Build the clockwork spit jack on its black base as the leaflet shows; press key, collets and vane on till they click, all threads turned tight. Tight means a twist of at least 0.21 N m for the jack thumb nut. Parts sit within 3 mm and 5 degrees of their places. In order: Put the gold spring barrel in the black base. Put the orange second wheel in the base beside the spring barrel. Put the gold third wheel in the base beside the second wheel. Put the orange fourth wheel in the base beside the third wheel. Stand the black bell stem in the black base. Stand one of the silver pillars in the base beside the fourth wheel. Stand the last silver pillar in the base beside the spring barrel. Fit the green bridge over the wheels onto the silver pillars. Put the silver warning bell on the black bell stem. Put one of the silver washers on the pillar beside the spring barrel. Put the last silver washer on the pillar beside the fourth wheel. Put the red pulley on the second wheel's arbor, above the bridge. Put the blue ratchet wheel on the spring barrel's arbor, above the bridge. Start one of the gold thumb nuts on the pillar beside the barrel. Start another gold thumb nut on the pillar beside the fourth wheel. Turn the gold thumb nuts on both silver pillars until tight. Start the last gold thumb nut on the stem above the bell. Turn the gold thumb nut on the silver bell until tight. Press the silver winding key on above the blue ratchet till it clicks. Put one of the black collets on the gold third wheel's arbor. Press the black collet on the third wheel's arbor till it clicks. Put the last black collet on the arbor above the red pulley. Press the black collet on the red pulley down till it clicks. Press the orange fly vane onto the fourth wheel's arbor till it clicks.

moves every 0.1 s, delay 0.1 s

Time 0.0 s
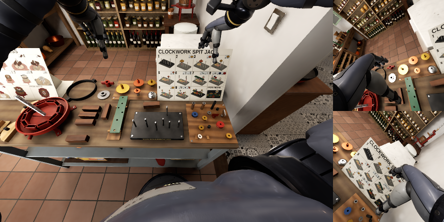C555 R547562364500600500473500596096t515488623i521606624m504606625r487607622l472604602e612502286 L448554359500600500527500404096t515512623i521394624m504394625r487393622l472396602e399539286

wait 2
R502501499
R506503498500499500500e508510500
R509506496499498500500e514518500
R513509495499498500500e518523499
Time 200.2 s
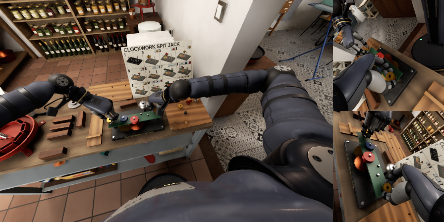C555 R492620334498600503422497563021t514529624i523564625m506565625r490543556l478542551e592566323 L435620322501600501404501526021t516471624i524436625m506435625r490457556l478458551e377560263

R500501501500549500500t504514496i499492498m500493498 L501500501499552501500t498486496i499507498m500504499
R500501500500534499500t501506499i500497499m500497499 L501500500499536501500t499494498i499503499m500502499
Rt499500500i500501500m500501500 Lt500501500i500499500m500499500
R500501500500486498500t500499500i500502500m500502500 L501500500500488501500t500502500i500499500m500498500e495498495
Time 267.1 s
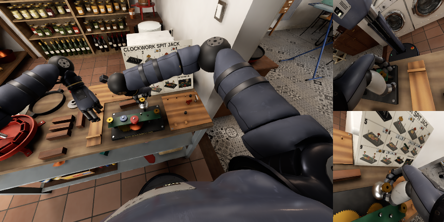C555 R473616349500600500534500594028t515525625i524568626m506568625r490543556l478542551e539547331 L420613323501600500440501580034t515478624i523429626m506429625r490460566l478460559e384563272

R500500500500445500500m500501500r500499502l500499501e546490503
R501500500500445501500i500501500r500498506l501498505
R501499499500446501500r500498504l500498504e545494498
R501499500500449501500r500498507l501498504
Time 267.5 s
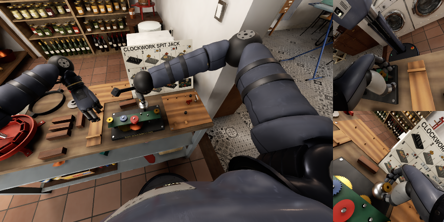C555 R473616348501600500454500589031t515524625i524569626m506570625r490542559l479540554e559544333 L420613323501600500440501580034t515478624i523429626m506429625r490460566l478460559e384563272

R500499501500457501500l500499504
R500500501499464500500r500499505
R499499501499467500500
R499499501500468501500l501500502
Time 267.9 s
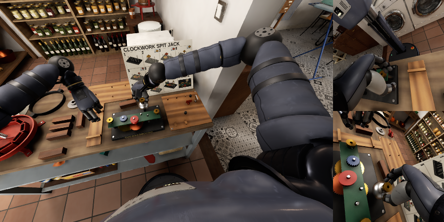C555 R473616348501600500411501546031t515524625i524569626m506570625r490540565l478539558e570542331 L420613323501600500440501580034t515478624i523429626m506429625r490460566l478460559e384563272

R500499501501469501500
R501500501500470500500e504527501
R500500501500467500500e499544501
R500500500500461500500e490550500
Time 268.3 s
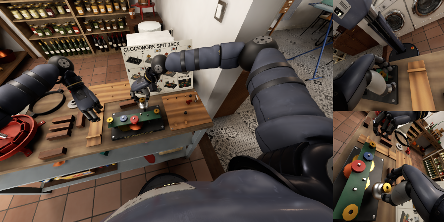C555 R473615349501600500400501502031t515524625i524570626m506570625r490540566l479539560e571547331 L420613323501600500440501580034t515478624i523429626m506429625r490460566l478460559e384563272

R500501500500457500500
R500501500500452500500
R499500500500447501500t500505500i500496500m500497500
R499500499500445501500t500506500i500494500m500495500
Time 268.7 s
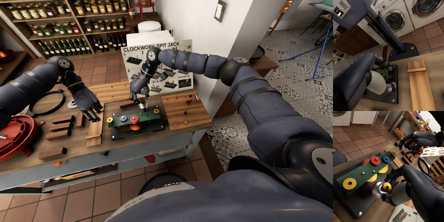C555 R473616349500600500420500439031t515524625i524569626m506570625r490540566l479539560e562563332 L420613323500600500440501580034t515478624i523429626m506429625r490460566l478460559e384563272

R500500499501448500500t500506500i500494500
R500499499501465499500t500501499m500495500
R500499500501486499500t500508498i499497499m500499499l500500499
R500499500t500515496i499495498m500497498r500500497l500500498
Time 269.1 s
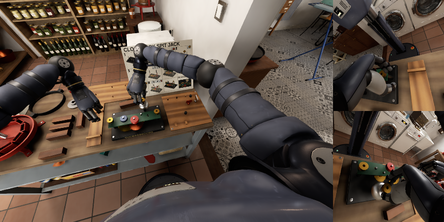C555 R473616348499600499470499405024t516525625i524564626m506564625r490540566l479539560e542564331 L420613323501600500440501580034t515478624i523429626m506429625r490460566l478460559e384563272

Rt501518495i499494498m500497498l501500497
R500499500501502500500m500495498r500500497
R500499500501520500500t501517495i499493498r500500497l501500497e522499505
R500499499500542499500t501517495m500494498r500500497
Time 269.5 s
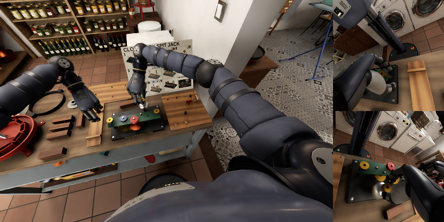C555 R473616348500600500466500406021t516528624i524564625m506565624r490540563l480539557e542563331 L420613323501600500440501580034t515478624i523429626m506429625r490460566l478460559e384563271

R500499499500553500500l500500497e556501503
R500499500500554501500r500500497
R500499500500549501500t501514496i499494498m500495498l500500498e543489499
R499499500500544500500t502516496i499492498m500494498r500501497l500501498e534480498
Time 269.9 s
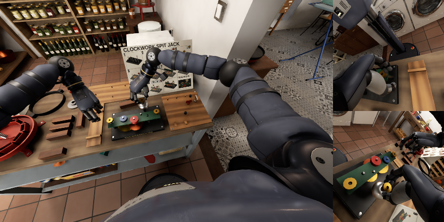C555 R472616348500600500411500455021t515529624i524564625m506565625r491540560l479539554e562564332 L420613323500600500440501580034t515478624i523429626m506429625r490460566l478460559e383563272

R500499500500541500500
R500500500500538501500t502511497i499495498m500496498r499501498
R500500500500536501500r499501499l500501499
R500500499499536500500t502511497e503494500 Le500501500
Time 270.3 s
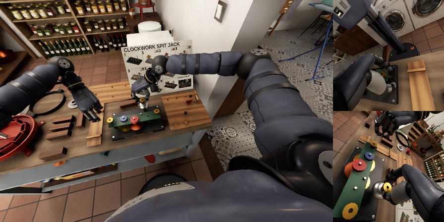C555 R473616349500600501401500512021t515529624i525564625m506565625r490541557l479540552e573556331 L420614323501600500440501580034t515478624i523429626m506429625r490460566l478460559e384563272

R500500500499538500500r500502499l500501499
R499499500500539500500t502512497i498493499l500501499
R499499500500542500500t503514496i498492498m500493498
R500500500500548500500t503516496i498491498
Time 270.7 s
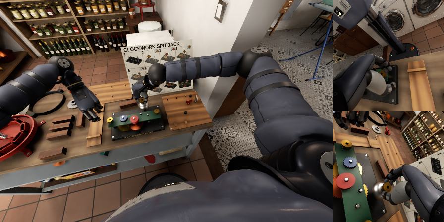C555 R473616348500600500422500563021t515529624i524565625m506566624r490542556l478541551e573554331 L420613323501600500440501580034t515478624i523429626m506429625r490460566l478460559e384563272

R500500500500553499500t503516495
R500500500500555499500e455506503
R500500501500556499500
R500500501500556499500
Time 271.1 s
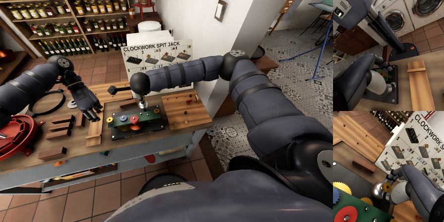C555 R473615348499600500488500599021t516529624i524565625m506565624r490543556l478541551e559557333 L420613323500600500440501580034t515478624i523429626m506429625r490460566l478460559e384563272

R500500500499556499500e449499494
R501500499499555499500e449481492
R501500499500547498500t501510498i499495499m500496499e458474492
R500499500500527499500t500502500i500499500m500499500e476481494 Le499499499
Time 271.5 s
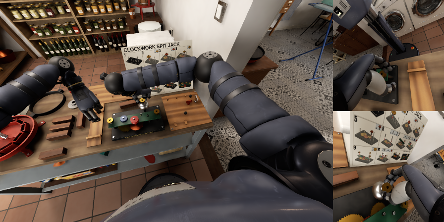C555 R473617348500600500563500578021t516529624i524564625m506565624r490543556l478541551e538558331 L420614323500600500440501580034t515478624i523429626m506429625r490460566l478460559e384564272

R501499500500500500500t500499500i500501500m500501500e496484499 Le499497499
R501500500499472500500t500497500i500502500m500502500e516479504
R501500500499453500500t500496500i500504500m500504500
R501499499500446500500m500503500
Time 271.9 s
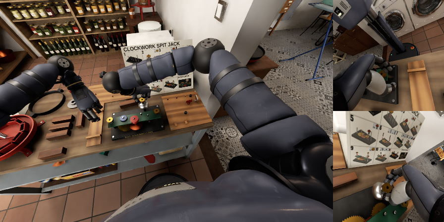C555 R472615349500600500552500585026t516526625i524566626m506567625r490543556l478541551e535547330 L420613323501600500440501580034t515478624i523429626m506429625r490460566l478460559e384562272

R501499499500445500500m500501500
R500500500500445500500r500500503l500500503
R500500500500445501500m500501500r500499504l500499503e548496501
R500500500500445501500r500498507l501498506
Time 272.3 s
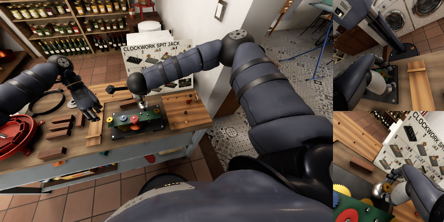C555 R472615348501600500473500596030t515524625i524569626m506569625r490542557l478541552e554544333 L420613323501600500440501580034t515478624i523429626m506429625r490460566l478460559e384562272

R500499500500449501500r500499504l500499503
R501500500499457501500r500500504l501498503e523495497
R500499501499464501500r500500502l501499503
R499499501500467501500r500500502
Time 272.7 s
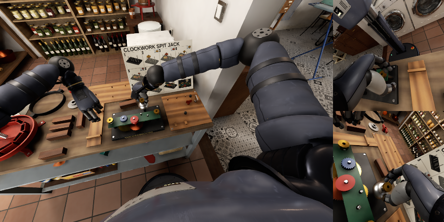C555 R473617348501600500417501556031t515524625i524569626m506570625r490541563l479539557e568543331 L420614323501600500440501580034t515478624i523429626m506429625r490460566l478460559e384563272

R500500501500469500500r500500502l500500502
R500499501500470500500r500500502
R500499501500470501500r500499501e505529501
R500500500500468501500e502545501 Le500503500
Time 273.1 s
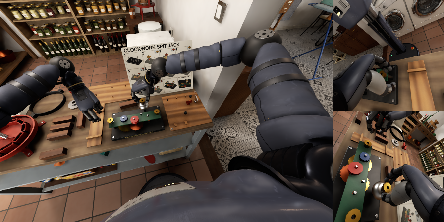C555 R473616349500600500401500514031t515524625i524569626m506570625r490541566l479539559e571543331 L420614323501600500440501580034t515478624i523429626m506429625r490460566l478460559e384563272

R500501500500463500500e492552500
R500500500500457500500
R500501500500452500500
R499499500501448500500t500504500i500496500m500498501
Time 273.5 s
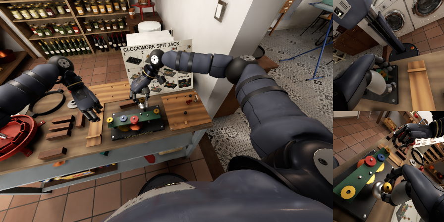C555 R473616349500600500410500457031t515524625i524569626m506570625r490540566l479539559e567561331 L420613323500600500440501580034t515478624i523429626m506429625r490460566l478460559e384563272

R499500499501445500500t500506500i500493500m500496501
R500500499500446500500m500495500
R500500500500463500500t499501500m500494500
Rt499507498i499497499m500498499
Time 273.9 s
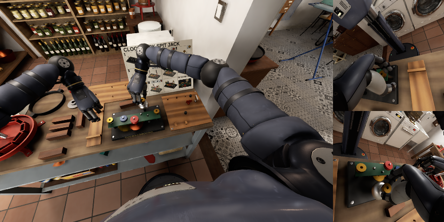C555 R473616348499600499464499407024t517526625i524564626m506566626r490540566l479539559e546564331 L420613323500600500440501580034t515478624i523429626m506429625r490460566l478460559e384563272

R500500500501497499500t499514496i499494498m500497498r500500497l500501498
Rt500519494i498492497m500495497l501500497
R500500500501501500500t500519494r500500497l501501497
R499500500501518500500i498490497m499493498r500500497l501501498e521498504
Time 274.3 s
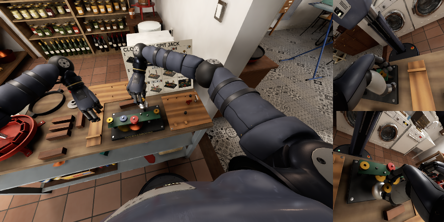C555 R473616348500600499470499405021t516528624i524564626m507565625r490540563l479539557e541563331 L420613323500600500440501580034t515478624i523429626m506429625r490460566l478460559e384563272

R499499499501540499500r500500497l501501498
R500499500500552500500l500500498
R500500500500555501500r500500497l500500498e556498500
R499499501500550501500
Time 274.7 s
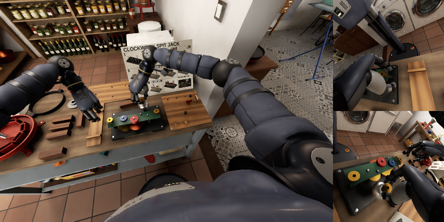C555 R473616348500600500422500437021t516528624i524563626m506565625r491540560l479540554e556564332 L420613323500600500440501580034t515478624i523429626m506429625r490460566l478460559e383563272

R499499501500544500500t500518495m500493497r500501497l500501498e534481498
R500500501500541500500
R500500501500538500500
R500500501500535500500r499501499l500501499e507475500
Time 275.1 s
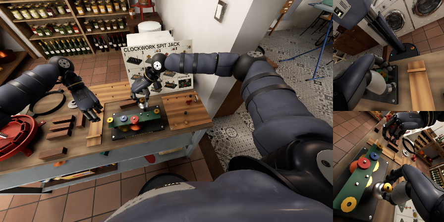C555 R473616348500600500400500497021t515528624i524563626m506565625r491541557l479541552e571557331 L420613323501600500440501580034t515478624i523429626m506429625r490460566l478460559e384563272

R501500501500534500500
R501500501500535500500e498483500
R501500501500536500500m500492497r500501499l500500499
R501500501500537500500
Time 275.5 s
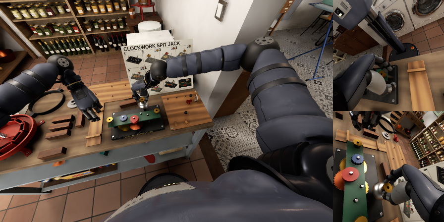C555 R473614348500600500411500546021t515529624i524563626m506566625r490542557l478542552e573547331 L420612323501600500440501580034t515478624i523429626m506429625r490460566l478460559e384562272

R501500502500543500500
R501500501500551500500
R501500501500555499500e459505504 L501500500
R501500501500555499500
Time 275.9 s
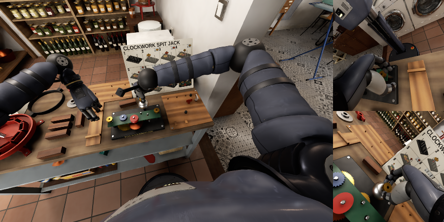C555 R472614348500600500459500591021t515529624i524564626m506566625r490542556l478542551e565549333 L420612323501600500440501580034t515478624i523429626m506429625r490460566l478460559e384562272

R502500501500555500500e451508498
R502500500500555500500
R502500500500555499500e452510492
R502501499499553499500t501515496i499492498m500493498r500501500e456494491
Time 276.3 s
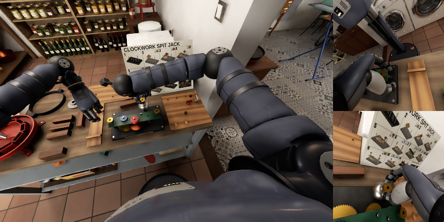C555 R472616349499600500539500592021t515529624i524564626m506565625r490542556l478542551e545555332 L420613323501600500440501580034t515478624i523429626m506429625r490460566l478460559e384563272

R502500499500536499500t500506498i499497499m500497499e469483493
Rt500499500i500501500m500501500r500499500 L500499499
R502500499499485500500t500498500i500502500m500502500r500499500e508483502
R502500499499460500500t500497500i500503500m500503500
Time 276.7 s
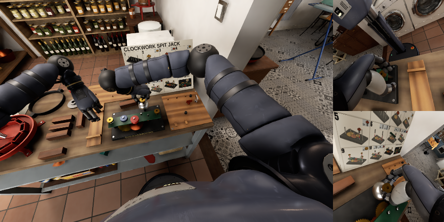C555 R473616349500600501571499570024t515527624i524565626m506566625r490542556l478542551e532551329 L420613323501600500440501580034t515478624i523429626m506429625r490460566l478460559e384562272

R502500499500446500500t500497500i500504500m500504500
R501500499500443500500m500501500
R500500500499443500500t500499500i500503500m500501500r500500503l500499503
R500499500499443501500r500499503e551493502
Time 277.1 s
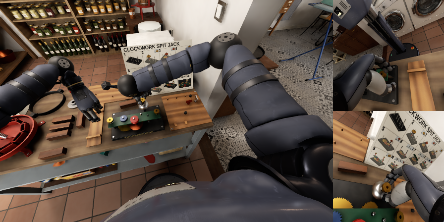C555 R473616349501600500503500600030t515524624i524569626m506569625r490542556l478542551e546545332 L420613323501600500440501580034t515478624i523429626m506429625r490460566l478460559e384563272

R500500499500444501500r500499507l501498506
R500499498500445501500l500499504e540493497
R501499499500452501500l500500502
R500499500500461501500r500499503l500500502 L500500500
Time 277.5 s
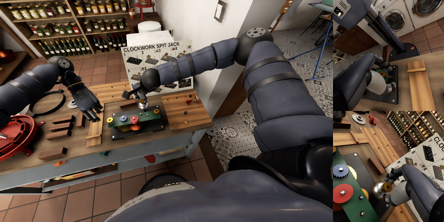C555 R473616348501600500430501571031t515524624i524570626m506570625r490541563l478539557e565542332 L420613323501600500440501580034t515478624i523429626m506429625r490460566l478460559e384563272

R500500500500467501500r500500502
R500499501499469501500r500500502
R500499501500470501500l501500502
R499499501501470501500e505520501
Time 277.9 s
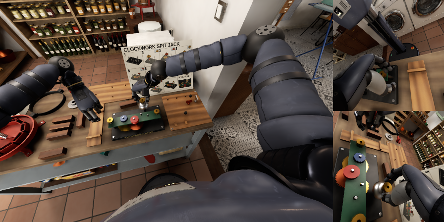C555 R473616349501600500404501529031t515524624i524570626m506570625r490540565l478539558e570540331 L420613323501600500440501580034t515478624i523429626m506429625r490460566l478460559e384563272

R500500500500470500500e503537502
R500500500500468500500e498546501
R500500500500461500500e489549499
R500500500500455500500t500504500i499495499m500497500e474542499
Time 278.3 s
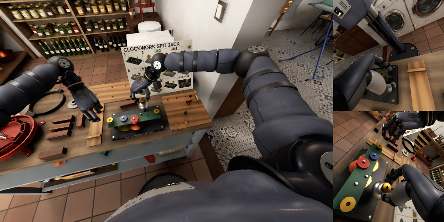C555 R473616349500600500401500483031t515524624i524570626m506570625r490540566l479539559e571554331 L420613323500600500440501580034t515478624i523429626m506429625r490460566l478460559e384563272

R500500499500450500500t500505500i499493499m500496500
R499500499500448500500t500505500m500496500
R499500499500464500500t499504500i500496500m500496500
Rt499506498i500499499m500499499
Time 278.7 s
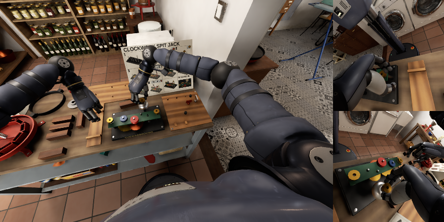C555 R473616348500600499436499423024t516526625i523565625m506566625r490540566l479539559e556566332 L420613323500600500440501580034t515478624i523429626m506429625r490460566l478460559e384563272

Rt499514496i500497499m500497498r500500497l500500498
R501500500501500500500t500519494i499495498m500495497
Rt500517495m500494498l501500497
R499499500501502500500i499493498m500493498r500500497
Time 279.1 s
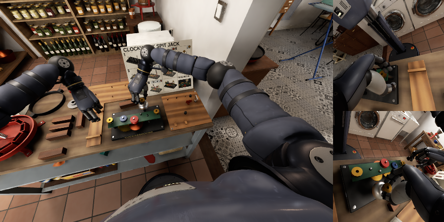C555 R473616348499600499440499420022t516529624i524565625m506566624r490540563l479540558e552566331 L420613322500600500440501580034t515478624i523429626m506429625r490460566l478460559e383563271

R499499500501521499500l501500498
R499500500500542499500r500500497l500500498e541497500
R500499500500549500500t500514496i499495499m500494498r500500497l500500498
R500499500500546501500t500511497i499496499m500495498l500500498e539484498
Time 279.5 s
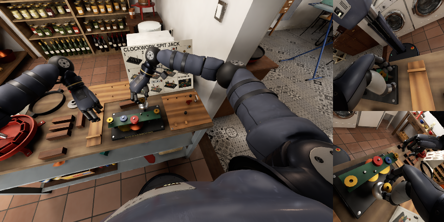C555 R473616349501600500414501449021t515529624i524564625m506566625r491540560l479540555e560565332 L420613323501600500440501580034t515478624i523429626m506429625r490460566l478460559e384563272

R500500500501543501500r500501497l500500498
R500500500500539500500l500501498
R500500500500536500500t501513497i499495499m499494498l500501498e509478500
R500500501500535500500t501511497i499496499r499501499
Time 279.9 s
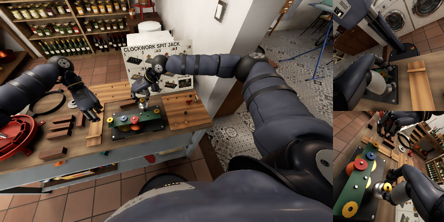C555 R473616348500600500400500508022t515528624i524565625m507566625r491541557l479540552e573558331 L420613323501600500440501580034t515478624i523429626m506429625r490460566l478460559e384563272

R500500500499536500500r499501499l500501499
R500500500499537500500
R500500501500538500500i499495499r500501499l500501499e489501502
R501500501500543500500t502510498r500501499
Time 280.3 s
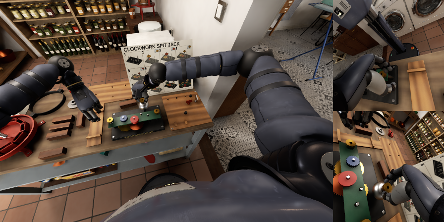C555 R473616348500600500418500557022t515529624i524565625m506566625r490542556l478541551e573553331 L420613323501600500440501580034t515478624i523429626m506429625r490460566l478460559e384563272

R500500501500550500500e468504504
R500500501500554500500
R500500501500556499500t501511497
R501500500500556499500m500495499e449509498
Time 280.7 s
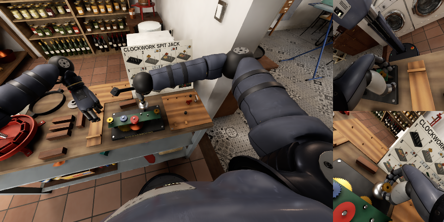C555 R473616349499600500478500598022t516528624i524565625m506566625r490543556l478542551e561555333 L420613323501600500440501580034t515478624i523429626m506429625r490460566l478460559e384563272

R501501500500556499500t501512497e450507495
R501501500500556499500t501511497e451494493
R501501499500554499500t501509498i499496499m500496499e453481491
R501500499500536499500t500503499i500499499m500498499e470480493
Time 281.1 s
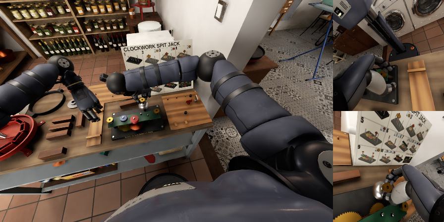C555 R472616349500600500557500582022t516528624i524565625m506566625r490543556l478542551e540556331 L420613323500600500440501580034t515478624i523429626m506429625r490460566l478460559e384562272

R501500499500512499500t500499500i500501500m500501500e488486497
R501500500500482500500t500498500i500502500m500502500e508483502
R501500500500458500500t500497500i500503500m500503500
R502499500500447500500t500497500
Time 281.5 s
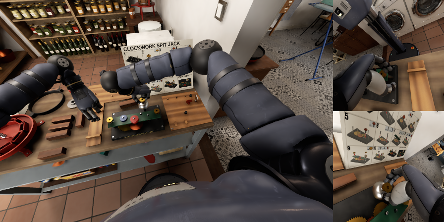C555 R473615349500600500559500581026t516526624i524567625m506567625r490543556l478542551e533548330 L420612323501600500440501580034t515478624i523429626m506429625r490460566l478460559e384562272

R501498500500445501500m500501500
R500500500500445501500t499499500i500501500r500500503l500498504
R500500500500445500500r500499503l500499503e547492502
R500499500500445500500m500501500r500498507l501498506
